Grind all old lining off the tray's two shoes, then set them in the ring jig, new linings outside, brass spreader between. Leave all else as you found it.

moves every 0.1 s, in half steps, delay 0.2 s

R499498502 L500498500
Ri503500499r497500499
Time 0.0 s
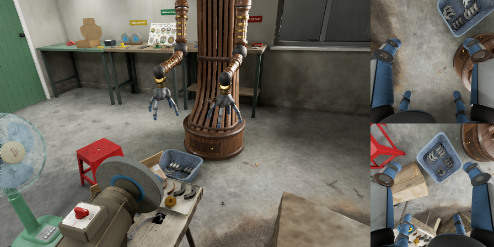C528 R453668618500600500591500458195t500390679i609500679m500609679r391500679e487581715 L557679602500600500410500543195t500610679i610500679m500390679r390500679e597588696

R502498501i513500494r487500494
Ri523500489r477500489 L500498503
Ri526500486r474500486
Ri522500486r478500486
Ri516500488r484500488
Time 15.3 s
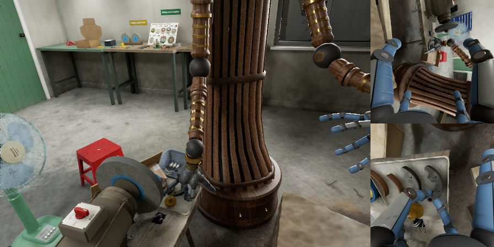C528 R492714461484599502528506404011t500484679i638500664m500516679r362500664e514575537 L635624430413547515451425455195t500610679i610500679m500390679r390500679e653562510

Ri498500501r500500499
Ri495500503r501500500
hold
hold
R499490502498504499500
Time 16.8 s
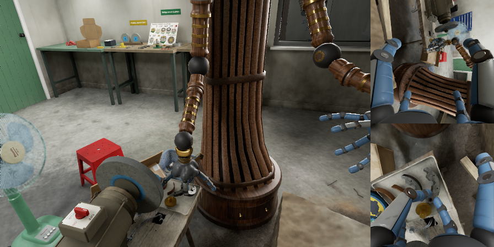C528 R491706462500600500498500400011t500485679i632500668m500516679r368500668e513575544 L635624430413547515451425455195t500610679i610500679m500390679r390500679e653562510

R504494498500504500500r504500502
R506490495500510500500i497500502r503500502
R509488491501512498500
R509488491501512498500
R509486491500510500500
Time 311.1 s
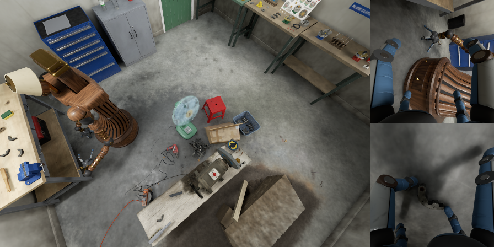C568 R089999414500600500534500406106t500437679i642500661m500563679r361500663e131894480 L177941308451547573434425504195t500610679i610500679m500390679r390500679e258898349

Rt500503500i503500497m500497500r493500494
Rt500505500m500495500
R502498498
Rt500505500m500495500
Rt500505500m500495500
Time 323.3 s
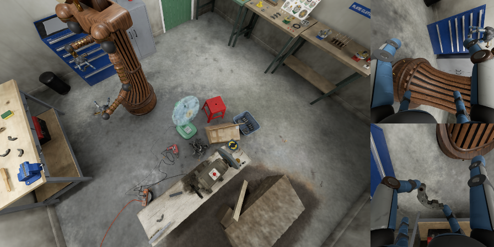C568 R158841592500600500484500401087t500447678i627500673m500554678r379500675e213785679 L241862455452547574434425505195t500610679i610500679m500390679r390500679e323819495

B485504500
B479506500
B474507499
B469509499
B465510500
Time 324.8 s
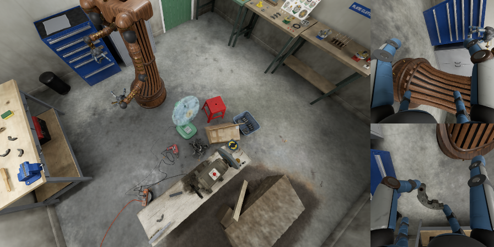C568 R207841632500600500483500401087t500447678i627500673m501554678r379500675e266785721 L290862495452547574434425505195t500610679i610500679m500390679r390500679e375819537

B430520499
B429520499
B429521499
B429521499
B430521499
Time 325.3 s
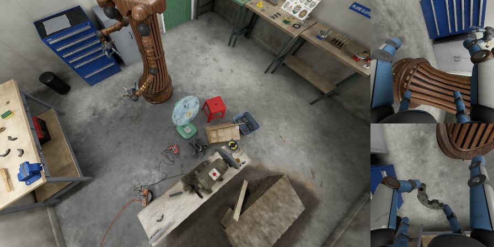C568 R238841657500600500483500401087t500447678i627500673m501554678r379500675e297785746 L320862520452547574434425505195t500610679i610500679m500390679r390500679e405819561

B431520499
Rm498458483 B432520499
B434519500
B436519500
B439518499
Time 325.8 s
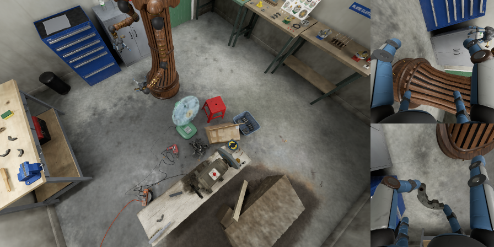C568 R269841682500600500483500401087t500447678i627500673m501554678r379500675e328785770 L351862544453547574434425505195t500610679i610500679m500390679r390500679e436819585

R502498500 B442517499
B446516499
B449515499
B453514499
B458512500
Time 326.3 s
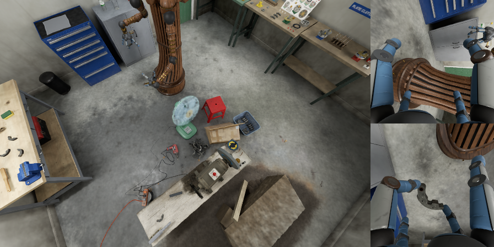C568 R296841703500600500482500402087t500447678i627500673m500554678r379500675e354785790 L377862565453547574434425506195t500610679i610500679m500390679r390500679e461819605

B463511500
B467509500
B472508500
B477507500
B483505499
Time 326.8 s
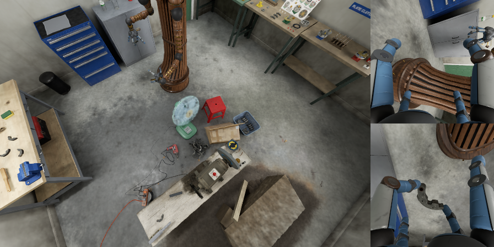C568 R313841716500600500482500402087t500447678i627500673m500554678r379500675e370785803 L394862578453547574434425506195t500610679i610500679m500390679r390500679e477819618

Rm501458483 B488503499
B494502500
B497501500
B495501499
B488503497
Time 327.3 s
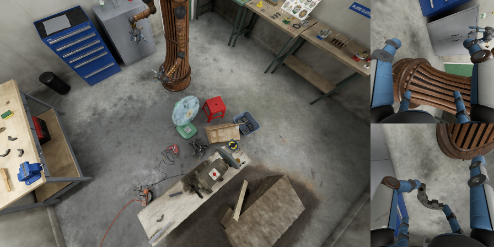C568 R319841721500600500482500402087t500447678i627500673m501554678r379500675e375785807 L400862583453547574434425506195t500610679i610500679m500390679r390500679e482819621

B481505495
B475506493
B469508492
B463509491
B458510490
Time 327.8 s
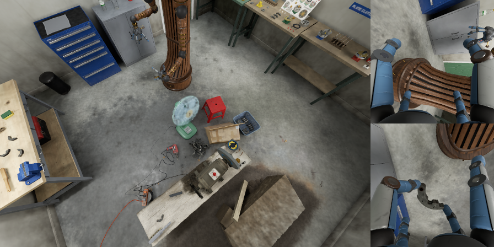C568 R328841731500600500480500402087t500447678i627500673m501554678r379500675e387785816 L406862591455547575434425507195t500610679i610500679m500390679r390500679e489819628

B454512488
B449513487
B444514486
B441515485
B438516484
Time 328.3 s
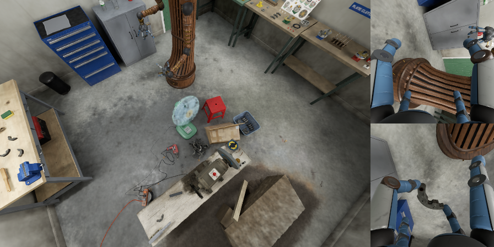C568 R347841750500600500476500403087t500447678i627500673m501554678r379500675e413785835 L420862608458547577434425510195t500610679i610500679m500390679r390500679e506819643

B435517483
B432518483
Rm498458483 B431518482
B430518482
B430518482
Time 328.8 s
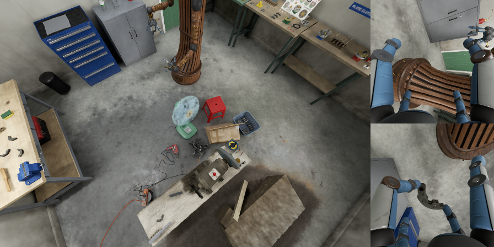C568 R379841779500600500470500405087t500447678i627500673m501554678r379500675e450785860 L442862632463547580435425514195t500610679i610500679m500390679r390500679e531819662

B429518482
B430518482
Rm501458483 B431518482
B433517483
B435517483
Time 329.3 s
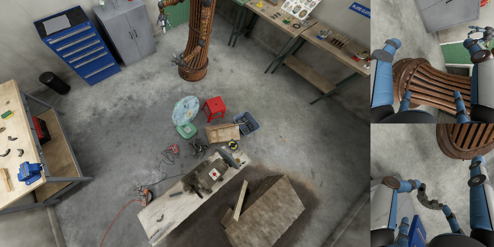C568 R415841808500600500464500407087t500447678i627500673m499554678r379500675e491785884 L468862657468547582436425518195t500610679i610500679m500390679r390500679e559819681

B439516484
B442515485
B446514486
B450513487
B454511488
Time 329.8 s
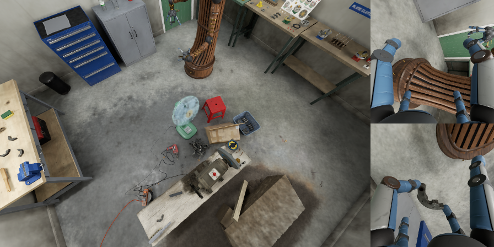C568 R449841832500600500458500409087t500447678i627500673m500554678r379500675e529785902 L493862678473547584437425522195t500610679i610500679m500390679r390500679e584819695

B459510490
B465509491
B471507493
B477505494
B483504496
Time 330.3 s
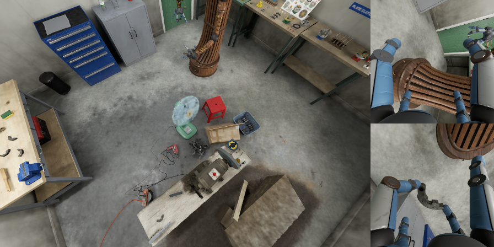C568 R472841846500600500455500411087t500447678i627500673m500554678r379500675e553785913 L510862691476547585438425525195t500610679i610500679m500390679r390500679e601819704

B489503497
hold
B498503499
B496507500
B492513500
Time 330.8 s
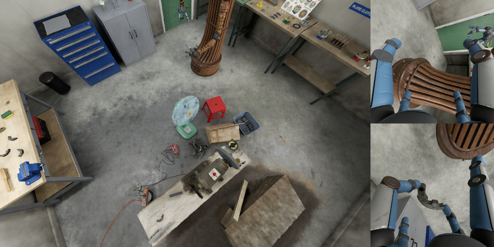C568 R479841850500600500453500411087t500447678i627500673m500554678r379500675e559785915 L515862694477547585439425525195t500610679i610500679m500390679r390500679e605819706

B488518500
B485524500
B482529500
B479533500
B476537500
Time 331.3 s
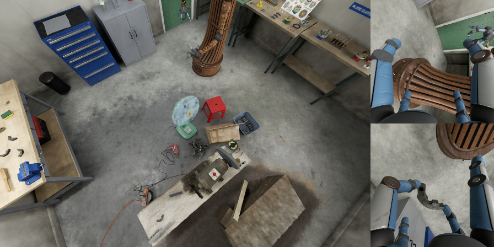C568 R489841846500600500453500411087t500447678i627500673m500554678r379500675e571785910 L525862690478547585439425525195t500610679i610500679m500390679r390500679e617819701

B474542500
B472546500
B470550500
B467553500
B465556500
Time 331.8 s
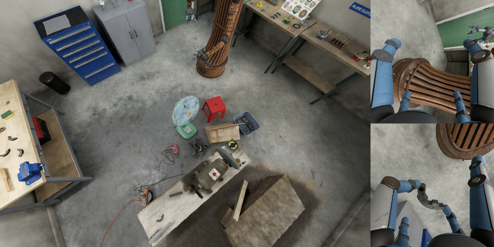C568 R514841837500600500453500411087t500447678i627500673m500554678r379500675e597785900 L549862680478547585439425525195t500610679i610500679m500390679r390500679e642819691

B464557500
B463559500
B463561500
B462562500
B462562500
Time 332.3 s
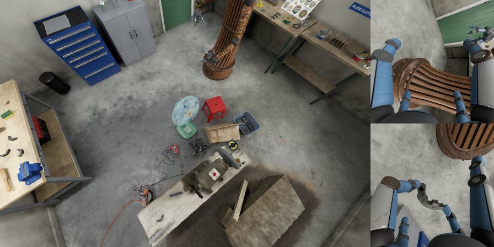C568 R548841823500600500453500412087t500447678i627500673m500554678r379500675e632785886 L583862667478547585439425525195t500610679i610500679m500390679r390500679e677819677

B461562500
B462561500
B463560500
B464559500
B465557500
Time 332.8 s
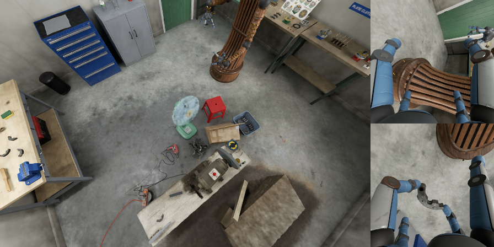C568 R585841808500600500453500411087t500447678i627500673m500554678r379500675e668785872 L620862652478547585439425525195t500610679i610500679m500390679r390500679e714819663

B466554500
B468551500
B470548500
B473544500
B475540500
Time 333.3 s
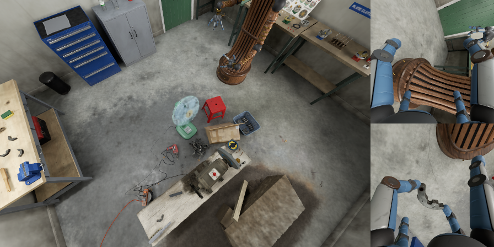C568 R617841795500600500453500411087t500447678i627500673m500554678r379500675e700785859 L653862639478547585439425525195t500610679i610500679m500390679r390500679e746819650

B478535500
B481530500
B484526500
B487521500
B491515500
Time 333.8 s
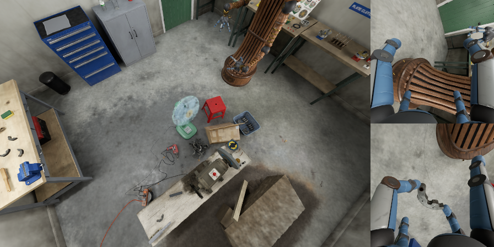C568 R639841787500600500453500411087t500447678i627500673m500554678r379500675e720785851 L675862630478547585439425525195t500610679i610500679m500390679r390500679e766819642

B494510500
hold
hold
hold
hold
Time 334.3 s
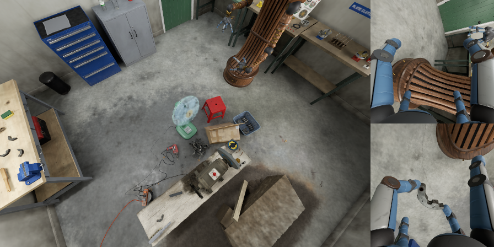C568 R646841784500600500453500412087t500447678i627500673m500554678r379500675e725785849 L681862628478547585439425525195t500610679i610500679m500390679r390500679e771819640

hold
hold
R502494500 L502496500
R502486500e498490500 L502488500e500488498
R502472500e498474500 L502474500e500472498
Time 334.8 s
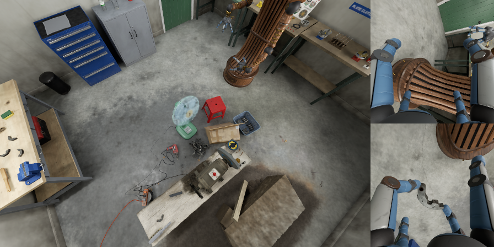C568 R645841784500600500453500412087t500447678i627500673m500554678r379500675e725785849 L681862628478547585439425525195t500610679i610500679m500390679r390500679e771819640

R502458500e498462500 L502460500e498460498
R502448500e496460500 L502448500e498458500
R502448500e496460500 L502450500e500458500
R502452500e496460500 L502454500e500458498
R502458500e498460500 L502458500e500458498
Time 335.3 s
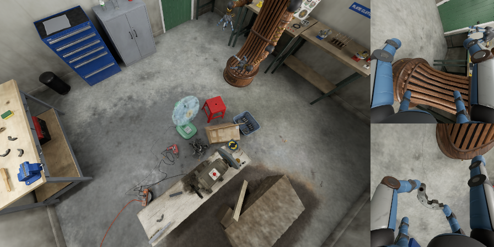C568 R645831784500600500453500411087t500447678i627500673m500554678r379500675e725776849 L681852628478547585439425525195t500610679i610500679m500390679r390500679e771809640

R502458498e498460500 L502458500e498458498
R502456500e498460500 L502458500e498458498
R502456500e500460500 L502458500e498458498
R504460500e500460500 L502460500e498458498
R504464500e500460500 L502466500e500458498
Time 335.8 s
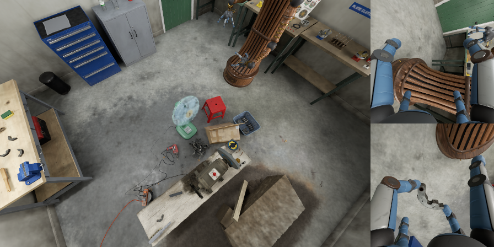C568 R645819784500600500453500411087t500447678i627500673m500554678r379500675e725765849 L681840628478547585439425525195t500610679i610500679m500390679r390500679e771798640

R502474500e502464500 L502478498e500464498
L502490498
hold
hold
hold
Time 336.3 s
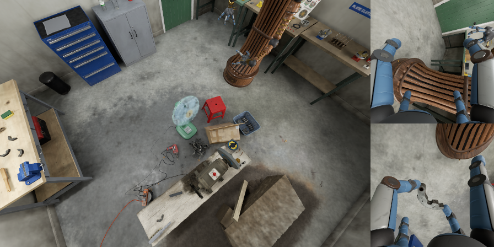C568 R645813784500600500453500412087t500447678i627500673m500554678r379500675e725758849 L681835628478547585439425525195t500610679i610500679m500390679r390500679e771791640

hold
R491528515500500504500
R479560530499500508500
R477572536499500510500
R475572538499500510500
